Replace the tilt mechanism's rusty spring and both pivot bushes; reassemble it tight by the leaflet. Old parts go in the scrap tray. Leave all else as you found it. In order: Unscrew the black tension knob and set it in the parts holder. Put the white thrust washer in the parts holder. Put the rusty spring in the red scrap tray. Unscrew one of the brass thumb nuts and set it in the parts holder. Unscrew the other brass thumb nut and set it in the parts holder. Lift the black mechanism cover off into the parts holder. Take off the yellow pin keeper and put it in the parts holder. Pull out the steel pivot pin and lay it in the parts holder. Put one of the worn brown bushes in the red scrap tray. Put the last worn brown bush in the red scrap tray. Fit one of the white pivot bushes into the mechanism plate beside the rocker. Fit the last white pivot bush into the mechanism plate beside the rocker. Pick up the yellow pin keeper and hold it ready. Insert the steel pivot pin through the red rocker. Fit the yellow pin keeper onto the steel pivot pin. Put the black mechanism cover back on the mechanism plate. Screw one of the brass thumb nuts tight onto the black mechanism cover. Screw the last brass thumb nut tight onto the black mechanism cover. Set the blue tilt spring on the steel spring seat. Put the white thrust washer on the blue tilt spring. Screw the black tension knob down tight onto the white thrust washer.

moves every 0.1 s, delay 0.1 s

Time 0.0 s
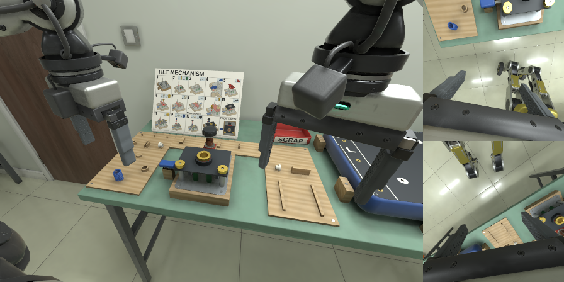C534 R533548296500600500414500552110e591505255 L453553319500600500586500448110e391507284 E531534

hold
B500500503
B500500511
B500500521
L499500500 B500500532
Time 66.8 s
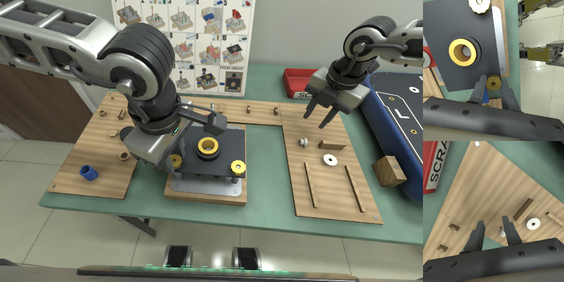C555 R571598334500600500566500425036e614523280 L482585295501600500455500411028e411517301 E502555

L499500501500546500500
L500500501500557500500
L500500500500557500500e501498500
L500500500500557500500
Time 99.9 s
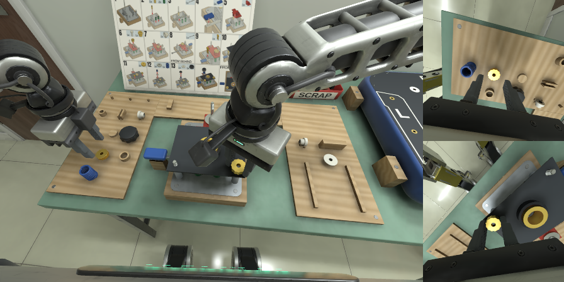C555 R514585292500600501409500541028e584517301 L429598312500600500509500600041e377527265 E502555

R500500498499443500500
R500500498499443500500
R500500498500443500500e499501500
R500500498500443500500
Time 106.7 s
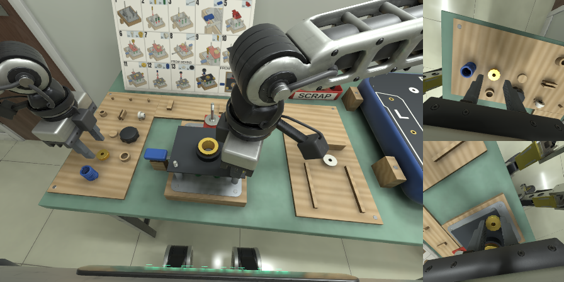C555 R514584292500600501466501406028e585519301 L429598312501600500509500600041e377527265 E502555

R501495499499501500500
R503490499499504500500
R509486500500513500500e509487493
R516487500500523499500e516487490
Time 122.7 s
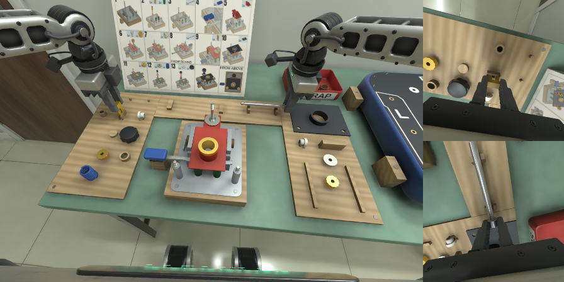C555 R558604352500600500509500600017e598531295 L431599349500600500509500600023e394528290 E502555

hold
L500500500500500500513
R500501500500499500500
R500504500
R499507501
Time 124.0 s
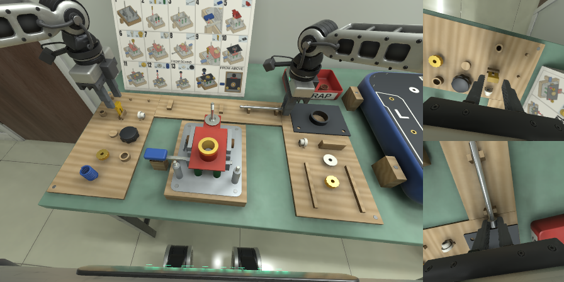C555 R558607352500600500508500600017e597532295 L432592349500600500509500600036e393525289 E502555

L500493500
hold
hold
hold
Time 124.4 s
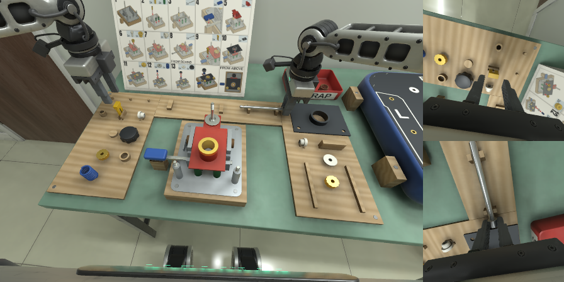C555 R558607352500600500508500600017e597532295 L432590349500600500509500600036e393525289 E502555

hold
R500500500500500500513
hold
hold
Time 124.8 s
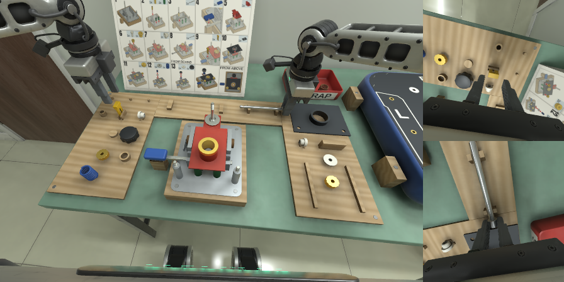C555 R558607352500600500509500600029e597532295 L432590349500600500509500600036e393525289 E502555

hold
R500499500
R500494500
R499489499
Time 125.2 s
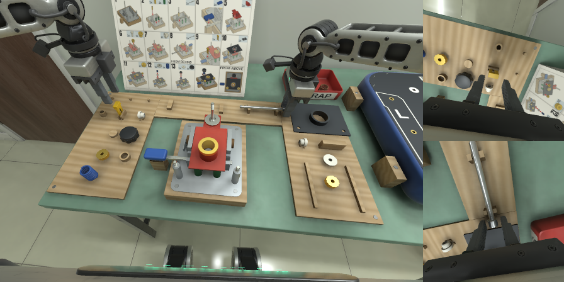C555 R558607352500600500508500600030e597532295 L432590349500600500509500600036e393525289 E502555

R495482495
R489476490500500499506
R479475481
R470478472500500500500
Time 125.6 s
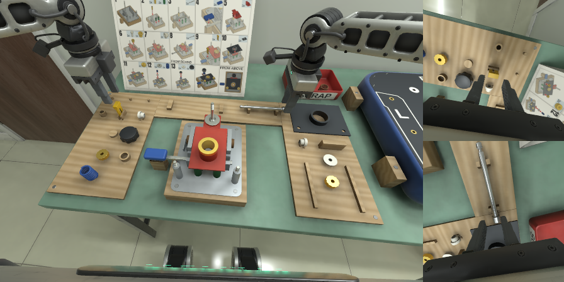C555 R554598349501600500508500600036e599527294 L432590349500600500509500600036e393525289 E502555

R462481466
R459482463
R457484461
R457485461e485486508
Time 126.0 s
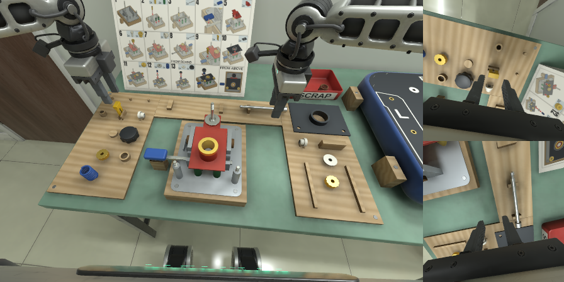C555 R538590334501600501509499600036e597523296 L432590349500600500509500600036e393525289 E502555

R458487461e481488510
R460491463e481491510
R467499470e481498510
R475506477
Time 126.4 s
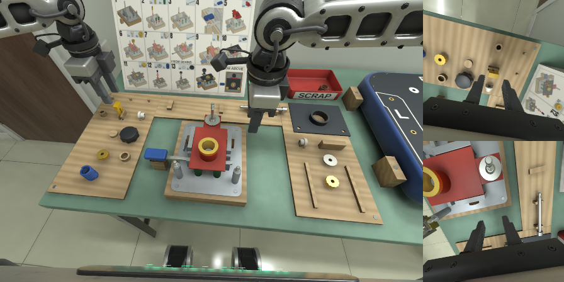C555 R521585318501600501508499600036e588519300 L432590349500600500509500600036e393525289 E502555

R486510487
R494510494500501501500
R498507498
hold
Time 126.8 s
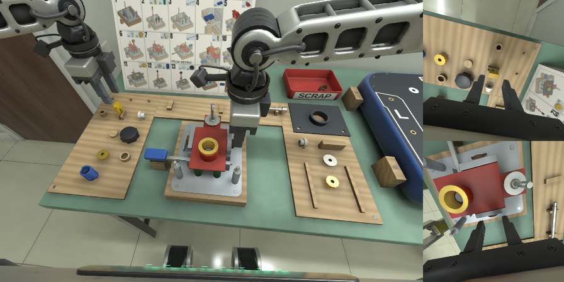C555 R515589313500600500509500600036e585521301 L432590349500600500509500600036e393525289 E502555

hold
hold
R501501501
R501503501
R500510501
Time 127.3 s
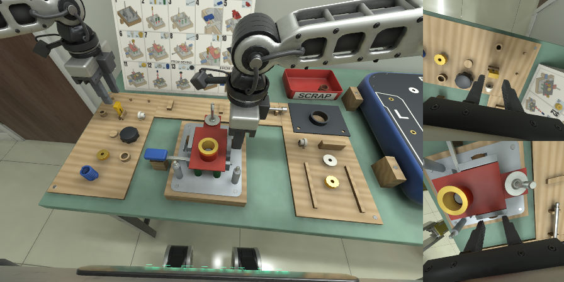C555 R515590313500600500509500600036e585522301 L432590349500600500509500600036e393525289 E502555

R500515501
R500516501
R500513500
R500508500
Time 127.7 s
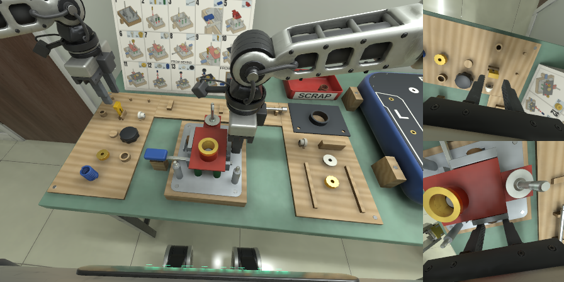C555 R515596313500600500509500600036e585525302 L432590349500600500509500600036e393525289 E502555

hold
hold
R500499500500500500464
hold
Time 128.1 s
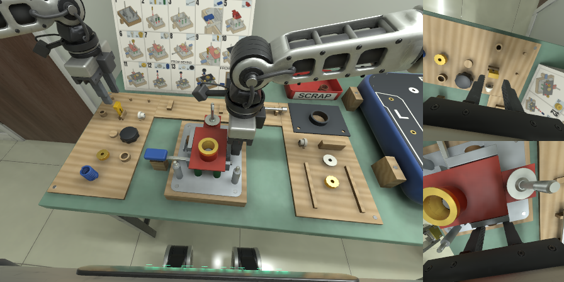C555 R515597313500600500509500600022e585526302 L432590349500600500509500600036e393525289 E502555

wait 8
R502499500
R504499500
R507499500
R511499499
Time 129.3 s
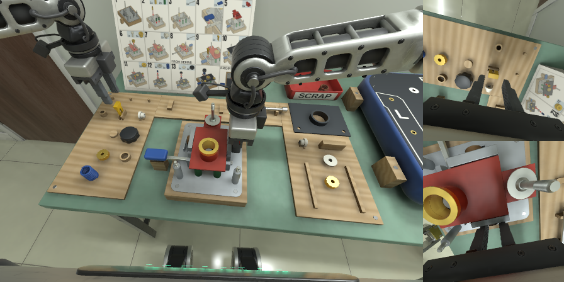C555 R516597313499600500509500600022e586526301 L432590349501600500509500600036e394525289 E502555

R515499499
R517500499
R513500499
R506500499
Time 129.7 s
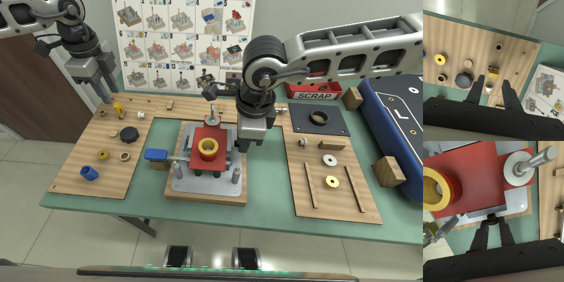C555 R521597313500600501509500600022e590525300 L432590349500600500509500600036e393525289 E502555

hold
hold
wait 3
R500501499
hold
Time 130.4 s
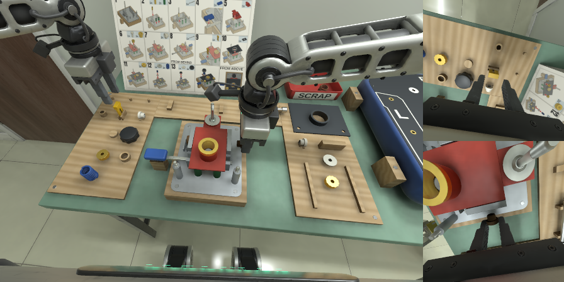C555 R521597313500600500509500600022e590525299 L432590349500600500509500600036e393525289 E502555

hold
hold
R500495501
R502489502500501500500
R507484509500506500500
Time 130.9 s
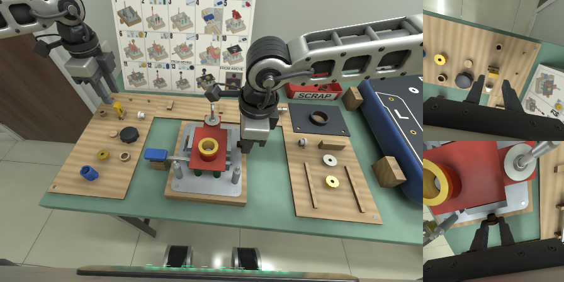C555 R521596313500600500509500600022e591524299 L432590349500600500509500600036e393525289 E502555

R515483518501513500500
R525488530502521500500
R534495539503529500500e517495489
R539500545503533500500
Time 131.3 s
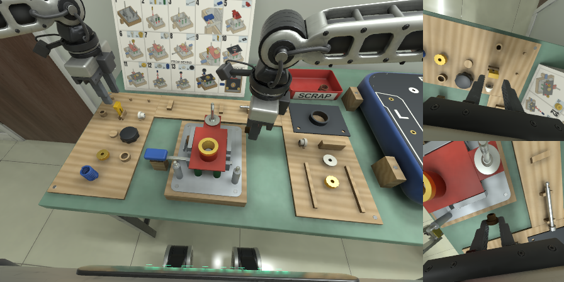C555 R529590323500600502532498595022e597522296 L432590349500600500509500600036e393525289 E502555

R540503548504535501500
R541506549504536501500
R542507549504536501500
R542506549504535502500
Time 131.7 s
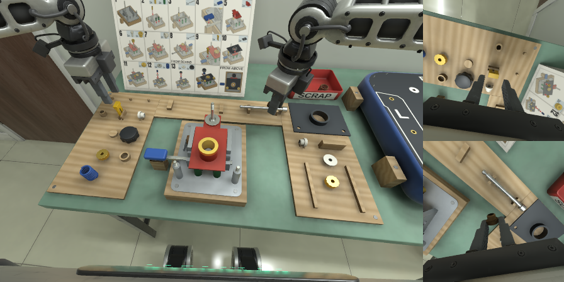C555 R547591343501600506576495565022e600524293 L432590349500600500509500600036e393525289 E502555

R541506549505535502500
R541506549505536502500
R540506549505535503500
R536506544504531503500
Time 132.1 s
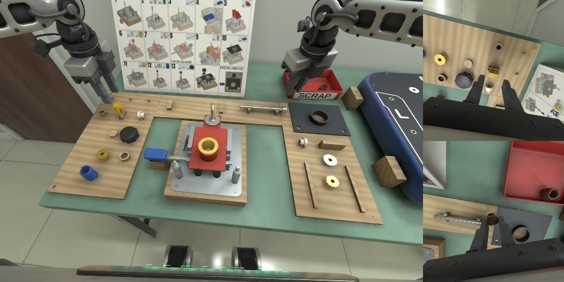C555 R565594364502599511598496517022e597528296 L432590349500600500509500600036e393525289 E502555

R530507537504526503500
R520507526503518502500
R511506516502511501500
R504503508
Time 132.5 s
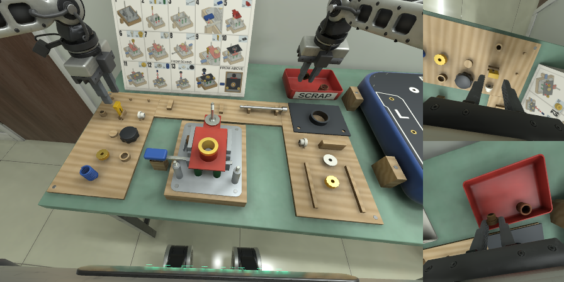C555 R577597378502599515599500483022e589531300 L432590349500600500509500600036e393525289 E502555

R500501502501501500500
hold
R500500500
hold
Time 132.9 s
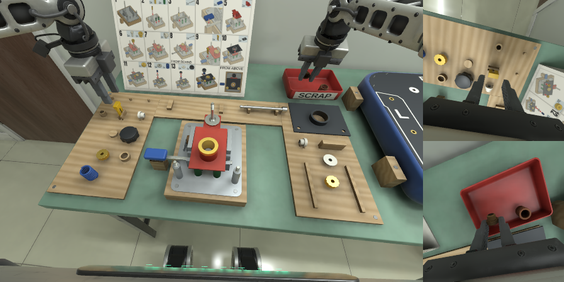C555 R577597379503599516598500481022e589532300 L432590349500600500509500600036e393525289 E502555

hold
R499501500
R499504499
R500510499
R501516499
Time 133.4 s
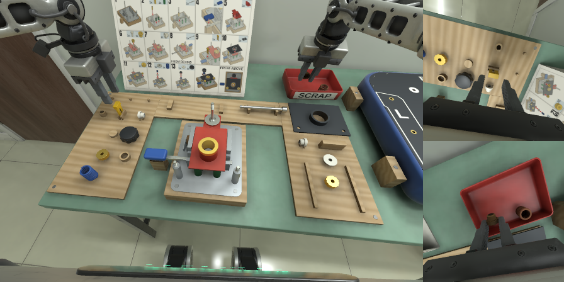C555 R577598379503599516598500481022e589533300 L432590349500600500509500600036e393525289 E502555

R500520500
R499522500
R499520500
R500515500
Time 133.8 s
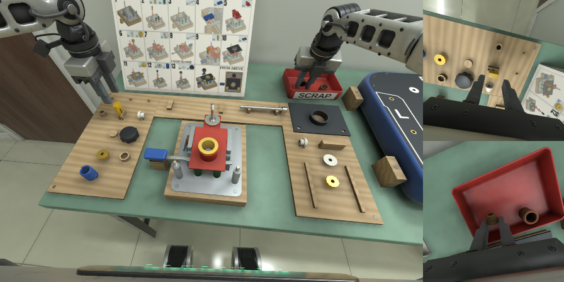C555 R577607378503599515598500481022e587537301 L432590349500600500509500600036e393525289 E502555

R500507500
R500502500500500500511
hold
hold
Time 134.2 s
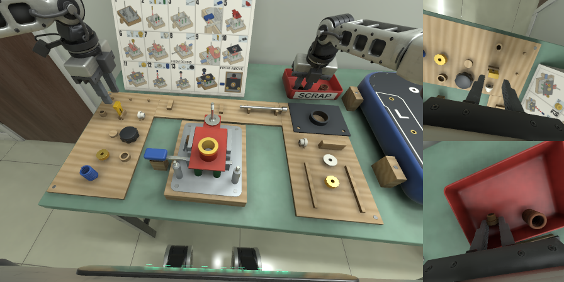C555 R577610379503599516598500481032e586538301 L432590349500600500509500600036e393525289 E502555

hold
hold
hold
hold
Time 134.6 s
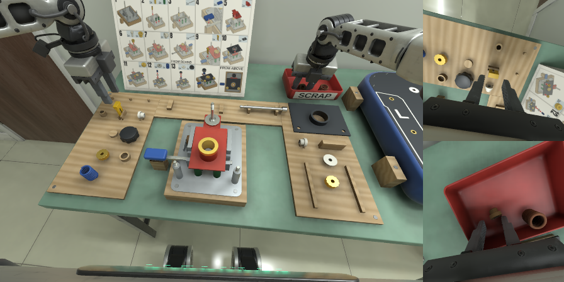C555 R577610379503599516598500481033e586538301 L432590349500600500509500600036e393525289 E502555

R501494500
R501487499
R500477496500499500500
R499470491499496499503
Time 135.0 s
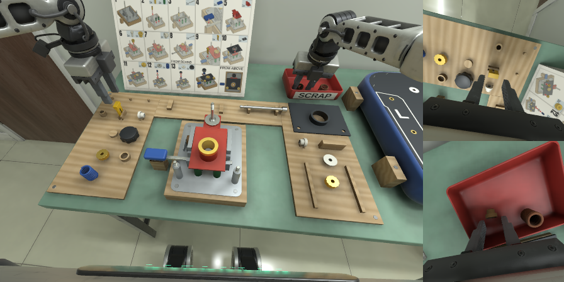C555 R577606378503599516598500481033e589535300 L432590349500600500509500600036e393525289 E502555

R498469478499492499500e528476487
R496472463498487498500
R494477449497482498500 L500500500
R489481443497478498500
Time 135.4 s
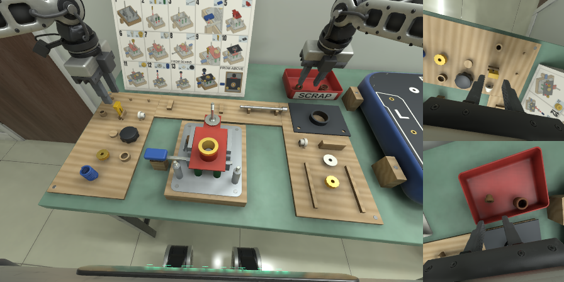C555 R576593367503599514600497496036e603526291 L432590349500600500509500600036e393525289 E502555

R479483447497476498500
R467483455496476498500
R453483465496476498500
R444483473496475498500e485487513
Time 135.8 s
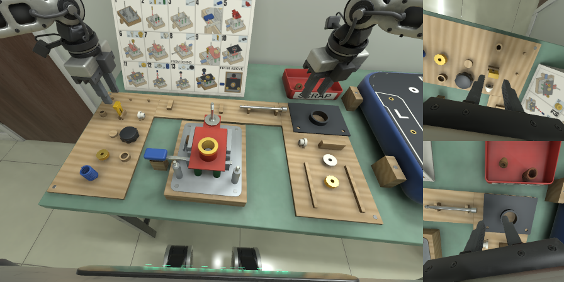C555 R565586346502599511595495530036e609521285 L432590349500600500509500600036e393525289 E502555

R439483477497475498500e477486519
R438483478497476498500e471488522
R437483478497476499500e466489523
R438483478497476499500
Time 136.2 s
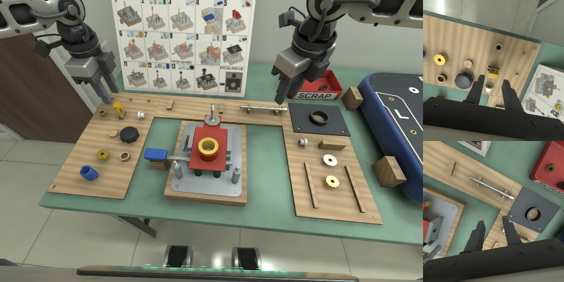C555 R539579335502600508578494562036e597516294 L432590349500600500509500600036e393525289 E502555

R438484478497476499500
R438486478497476500500
R439491479497477500500
R440498479498477500500
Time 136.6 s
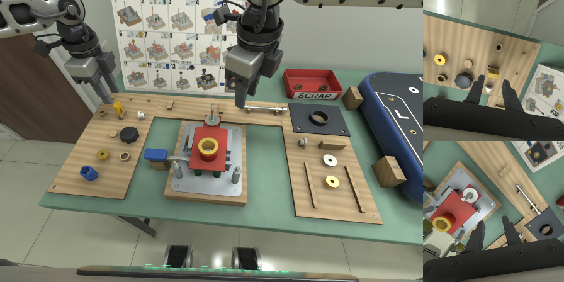C555 R513572326501600504551496586036e578513303 L432590349500600500509500600036e393525289 E502555

R444511480498476500500
R450523483498477500500
R463533487498481501500
R475537491498486501500
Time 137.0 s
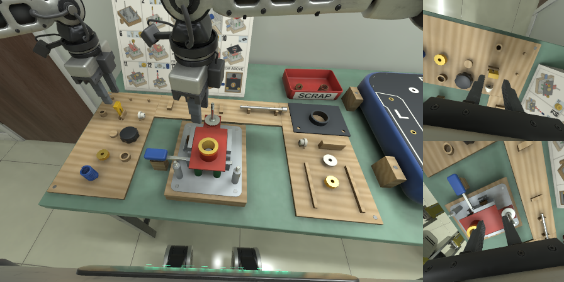C555 R490578318501600501519499598036e559518307 L432590349500600500509500600036e393525289 E502555

R487530496499492501500
R494519498
R499509500500499500500
R500503500
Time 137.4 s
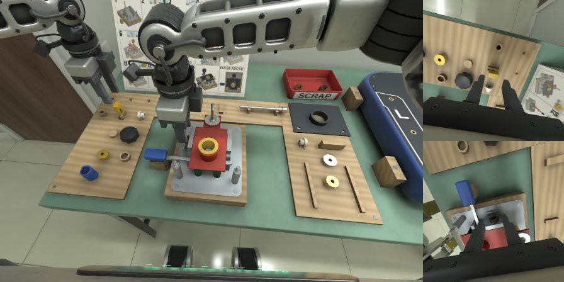C555 R485589316500600500509500600036e555524307 L432590349500600500509500600036e393525289 E502555

hold
hold
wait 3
R501499500
hold
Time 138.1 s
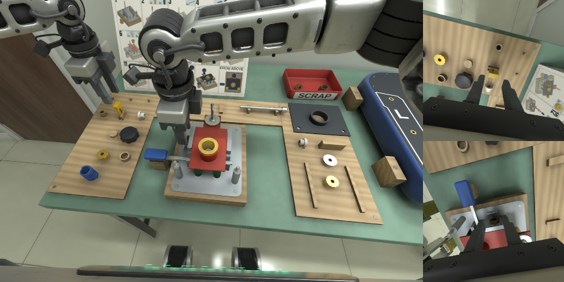C555 R485590316500600500509500600036e556524307 L432590349500600500509500600036e393525289 E502555

hold
hold
R500502500
R500504500
R500510500
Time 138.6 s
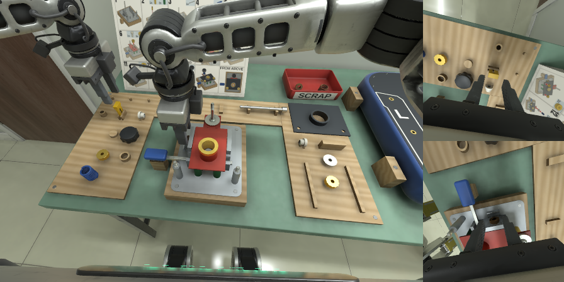C555 R485590316500600500509500600036e556524307 L432590349500600500509500600036e393525289 E502555

R500515500
R500516500e499504500
R500513500
R500507500501500500500
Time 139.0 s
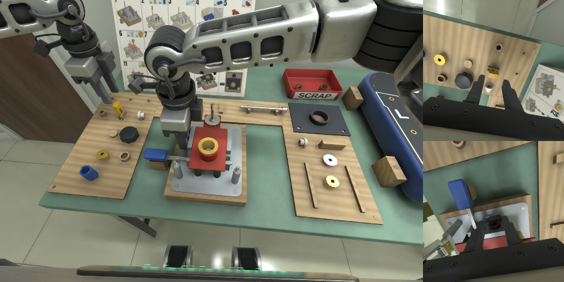C555 R485596316500600500509500600036e555526308 L432590349500600500509500600036e393525289 E502555

hold
hold
hold
R500500500500500500464
hold
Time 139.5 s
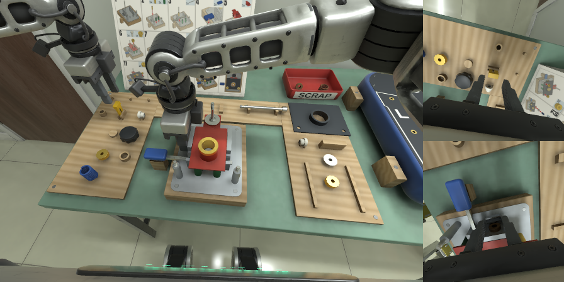C555 R485597316500600500509500600036e555526308 L432590349500600500509500600036e393525289 E502555

hold
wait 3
R498500500
R496500500
R492500501
